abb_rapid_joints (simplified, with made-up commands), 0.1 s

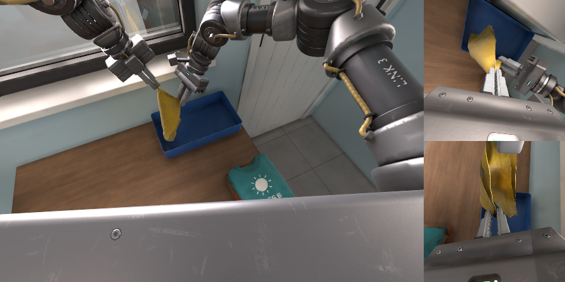R joints 96 0 -113 68 -44 40 43, 538 84 257, -30 49 -82, 79 61 8, 13. L joints 115 33 -113 108 -54 19 -160, 526 149 351, 5 -35 -94, 49 -81 32, 3. Torso joints 806. Base. Camera 115 -4 724, 48 -3 -88, -6 -100 0
T_ROB_R: MoveAbsJ [96.2,0.2,-112.7,68.0,-43.7,39.8,43.1], v10, fine, tool0;
T_ROB_R: g_MoveTo 12.6;
T_ROB_L: MoveAbsJ [115.4,33.0,-113.2,108.1,-53.6,19.2,-160.2], v10, fine, tool0;
T_ROB_L: g_MoveTo 2.6;
Set_torso [806.3];
Set_base [0.0,0.0,0.0];

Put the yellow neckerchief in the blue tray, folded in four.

T_ROB_R: MoveAbsJ [96.2,0.2,-112.7,68.0,-43.7,39.9,43.1], v10, fine, tool0;
T_ROB_R: g_MoveTo 6.6;
T_ROB_L: g_MoveTo 5.7;
Set_base [0.2,0.0,0.0];
